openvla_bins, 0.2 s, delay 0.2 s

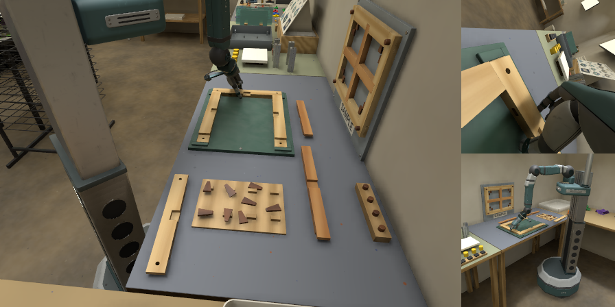R 42 -270 1217, 41 74 54, 9 -62 78, 36, tips 15 11 124, 15 82 125, 6 44 74. Base. Camera 1366, 1 -79 -62

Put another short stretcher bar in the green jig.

128 128 128 128 129 128 94 128 128 128 128 128 128 128 128 128 128 128 128
